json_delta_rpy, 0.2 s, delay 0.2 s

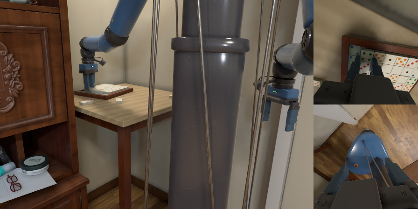R 154 -210 814, 0 0 -100, -76 -65 0, 94. L 385 695 824, 0 0 -100, 99 -14 0, 28. Base. Camera -712 -74 1078, 91 31 -26, 33 -94 2

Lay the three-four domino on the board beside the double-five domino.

{"left": {"position": {"x": 0.3, "y": 0.0, "z": -0.5}, "grip": 0.46}}
